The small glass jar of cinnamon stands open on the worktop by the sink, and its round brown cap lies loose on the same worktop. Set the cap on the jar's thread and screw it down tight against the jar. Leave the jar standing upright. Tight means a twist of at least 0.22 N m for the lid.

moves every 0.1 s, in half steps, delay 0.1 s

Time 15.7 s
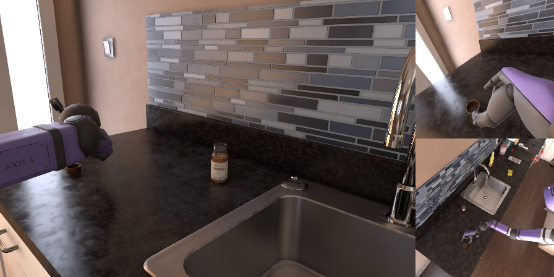C517 R415572448437568538552500585034t515511622i515584623m506536587r491531578l482532570e403544334

R473540512503500503500
R475540511
R482532509501502503500
R492524506
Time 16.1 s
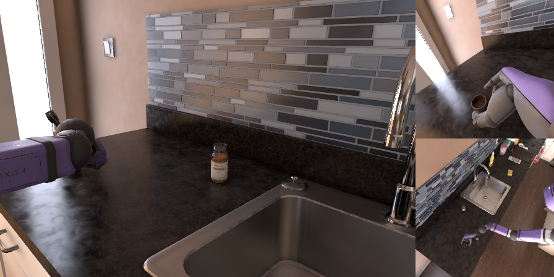C517 R409579450436566539552500586034t515511622i515584623m506536587r491531578l482532570e400545334

R495516503
hold
hold
hold
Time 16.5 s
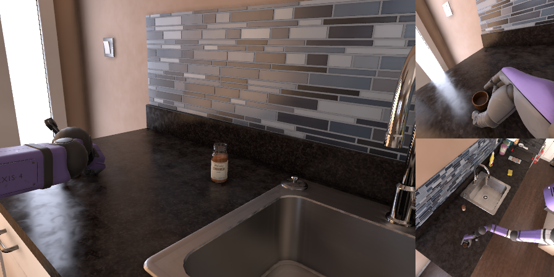C517 R408582451436565540552500585034t515511622i515584623m506536587r491531578l482532570e399545334

Rt500505500i500496500
hold
Rt500504500i500496500
Ri500495500
Ri500494500
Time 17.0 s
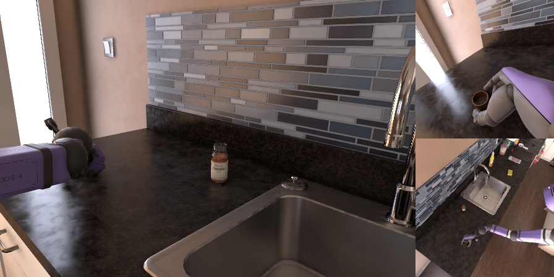C517 R408582451436565540552500585028t515515622i515580623m506536587r491531578l482532570e399545334

Rt500501500
Rt500502500i500495500
Rt500503500i500495500
Rt500503500i500495500
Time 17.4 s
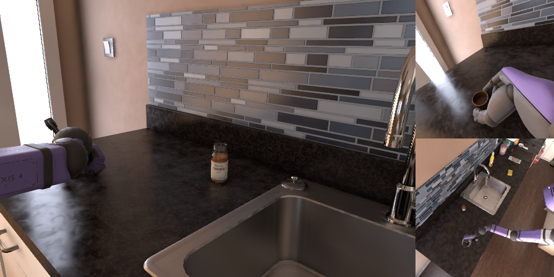C517 R408582451436566540552500585024t515517622i515574623m506536587r491531578l482532570e399545334

Rt500503500i500495500
Rt500504500i500495500
Rt500502500i500497500
Rt501506499i501494499m500499497r500499497l501500498
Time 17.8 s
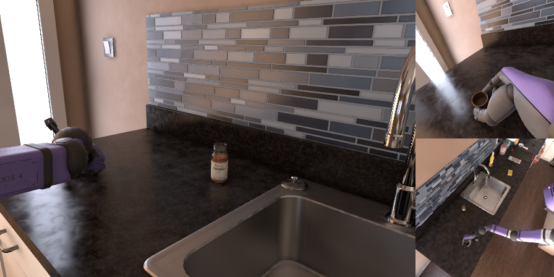C517 R408582451436565540552500585019t515519622i515569623m506536587r491531578l482532570e399545334

Rm500498496r500499496l501499496
Rt501508498i501493499m500498496r500499496
Rt500508498m500498496r500499496l501499496
Rm500498496r500499496l501500497
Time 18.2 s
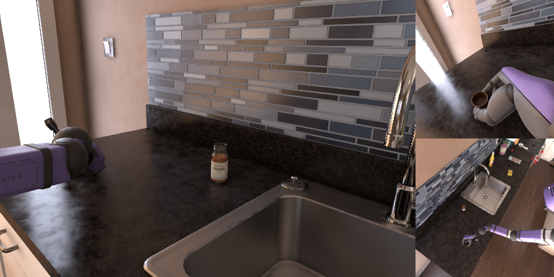C517 R408582451436566540552500585017t515519622i515569623m506535584r491530575l482531567e399545334

Rt500507499i501492499m500499496r500499496l501500497
Rm500499496r500499496l501500498
Rr500500496
Rm500500497l501500499
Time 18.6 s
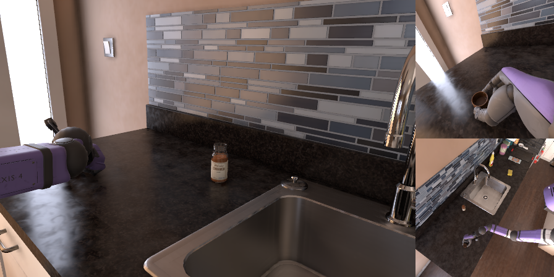C517 R408582451436566540552500585016t515520622i515569623m506533579r492529571l483531563e399545334

R500496500497498497500
R500486500494496492500
R504478501491496482500
R506476500485494474500
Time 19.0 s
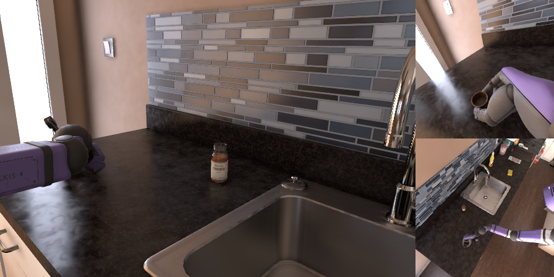C517 R408581451437568538551500586017t515519622i516568623m506533576r492530569l483531561e399545334

R509476499481494468500
R511476497480492466500
R512482496482492466500
R516484497482492465500
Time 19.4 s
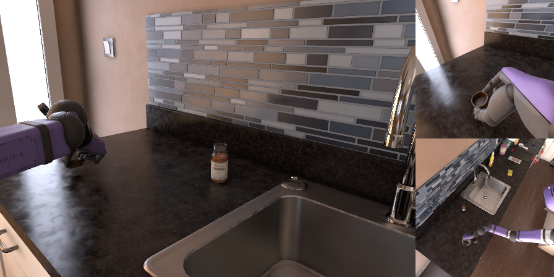C517 R411577450453585525547500588017t515519622i516568623m506533576r492530569l483531561e399544338

R518484496482492465500
R521486494482494465500
R522488492484494465500
R519490494485494468500
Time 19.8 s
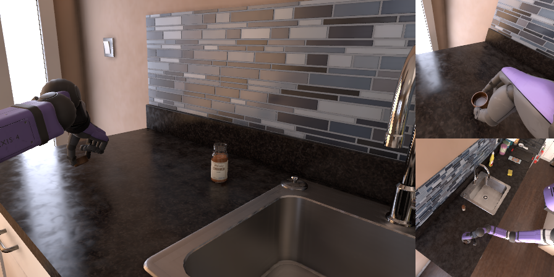C517 R415574449472595514543500590017t515519622i516568623m506533576r492530569l483531561e397543341

R521492494485494468500
R519494494488494473500
R515496492489494475500
R520498492489494475500
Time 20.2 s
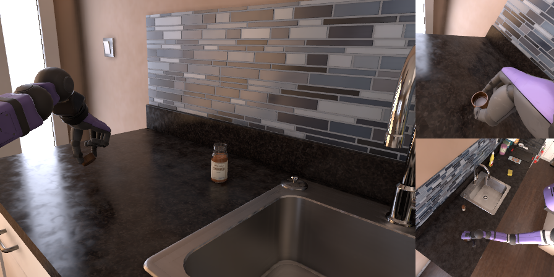C517 R420573448492600503539500592017t515519622i516568623m506533576r492530569l483531561e392543342

R517498493489494471500
R522502492489494469500
R522504492488494466500
R526504492487494464500
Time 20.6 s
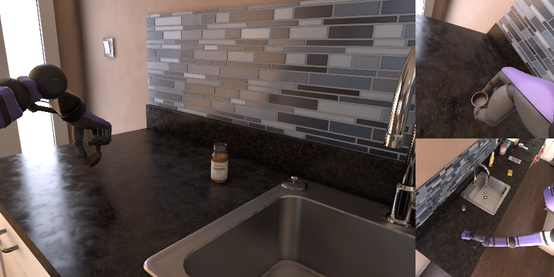C517 R425572445513599496534500594017t515519622i516568623m506533576r492530569l483531561e385541348

R524502491485494461500
R525506489486494460500
R524508491488494460500
R522508492487492462500
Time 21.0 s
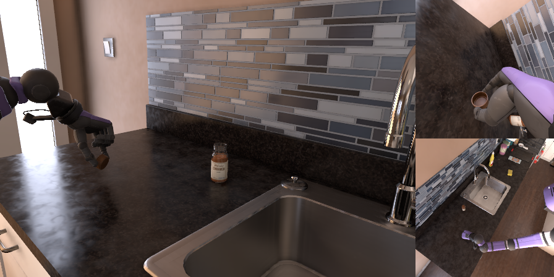C517 R430573443535593489530500595017t515519622i516568623m506533576r492530569l483531561e383539351

R520510492487492462500
R515512492489492463500
R513516492492492461500
R513518494492492461500
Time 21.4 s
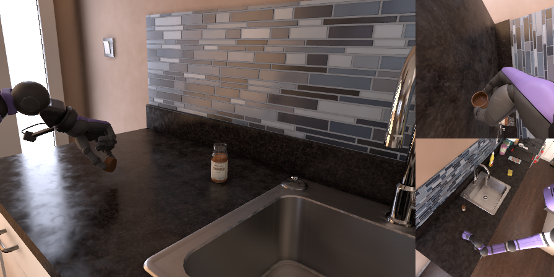C517 R435574441559579484525500597017t515519622i516568623m506533576r492530569l483531561e380540350

R508518494491494463500
R505516497492494466500
R503516499496494473500
R503516499497496482500
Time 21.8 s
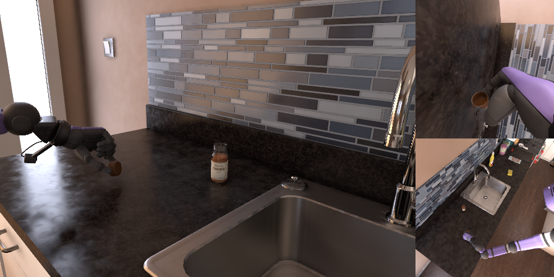C517 R437577440578560483521500598017t515519622i516568623m506533576r492530569l483531561e377541348

R501512498499498491500
hold
hold
R500500500500500500500
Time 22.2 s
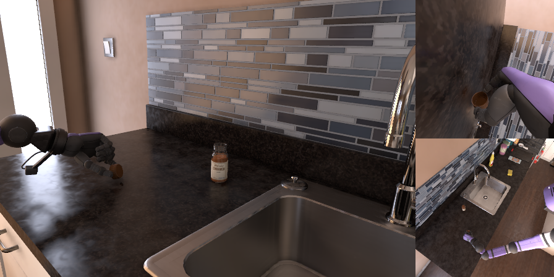C517 R438579440583553484519500598017t515519622i516568623m506533576r492530569l483531561e376542347

hold
R500502500
R500504500
R497506501
R496506501
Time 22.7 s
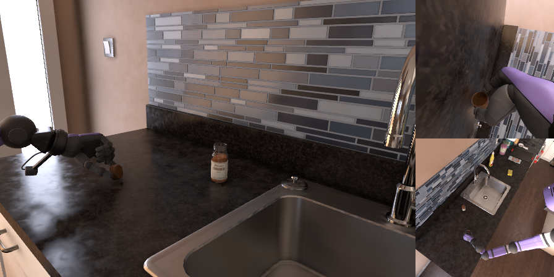C517 R438579440583553484519500598017t515519622i516568623m506533576r492530569l483531561e376542347

R493504502
R493504502t502508499i500493499m500500499r500500498
R493504502
R494504500
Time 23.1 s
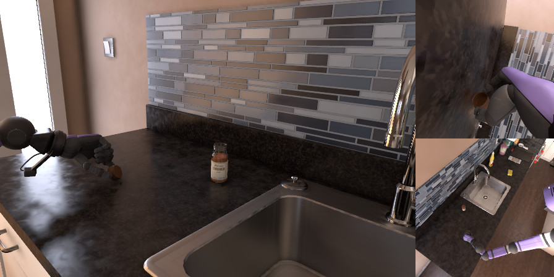C517 R436580440583553484519500598017t514519622i515568623m506533576r492530569l483531561e376541348

R494506500
R491506501
R491508501
R493508502
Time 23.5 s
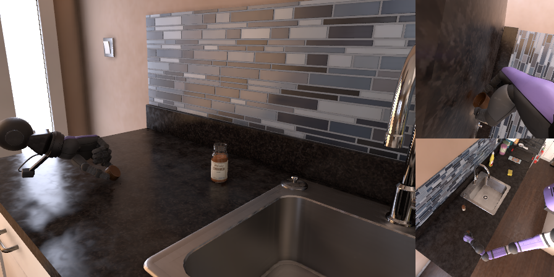C517 R435581441583553484519500598017t514519622i515568623m506533575r492529569l483531561e375541348

R496506501
R496504501t501506499i501495499m500500501r500500499l501500501
Rm500500502r499500500l501500502
R497502501
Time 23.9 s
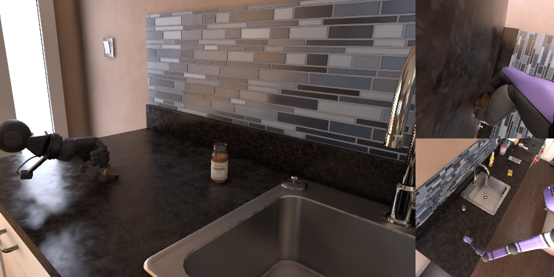C517 R434582441583553484519500598016t515520622i515568623m506533576r492529569l483531561e375541348

Rl500500502
hold
hold
R500502500
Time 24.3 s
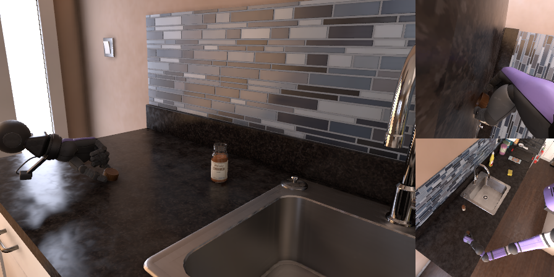C517 R433583441583553484519500598016t516520622i515568623m506533577r491529570l482531562e375541348

R498504499t500505499i500495500m500500501r500501500
Rt500502500i500498500r500500499
R500502500t500499500i500501500m500500499r500500499l500500499
Rt500498500i500502500m500500499r500500499l500500499
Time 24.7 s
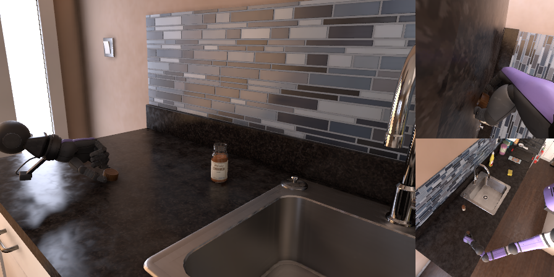C517 R433583441583553484519500598017t515520622i515569623m506533578r492530570l482531563e374541348

Rt500497500i500503500
R500500500t500496500i500504500l500500501
Rt500494500i500509500m500501503r500500503l500501502
Rt500496500i500509500m500501505r500501503
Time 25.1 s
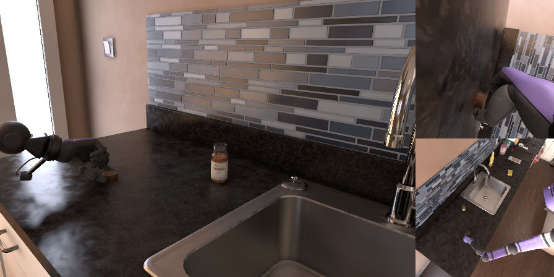C517 R433583441583553484519500598021t515517622i515572623m506533577r492530570l482531562e374541348

Rm500502507r500501503l500501502
Rm500501505r500501505l500501507
Rt500498500i500504500m500501503r500501505
R500498500m500501503
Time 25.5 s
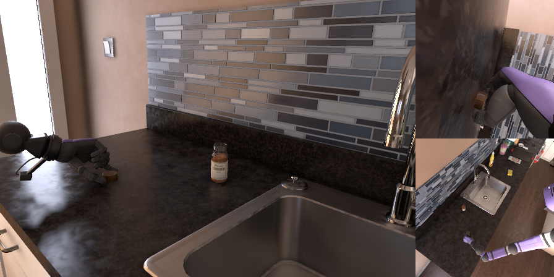C517 R433583441583553484519500598030t515513622i515580623m507535584r492531574l482532565e374541348

R500494500t500497500i500504500
R500486500502500507500t500496500i500505500l501500501
R501478498505500516500t500497500i500503500
R505472497510502527500t500495499i500505499
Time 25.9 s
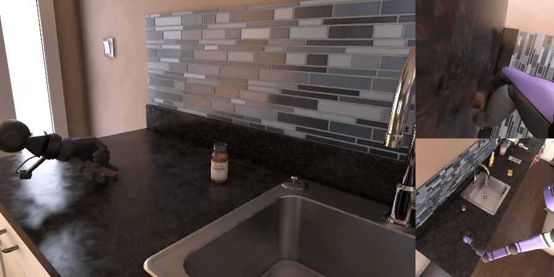C517 R433582441582555485519500598036t515510622i515585623m507536587r492531578l482532570e375541348

R506474496514502534500t500499500i500501500
R506476496518502535500t500495500i500505499
R504480493520502536500t500497500i500503499
R504484493520504536500t500494500i500506499
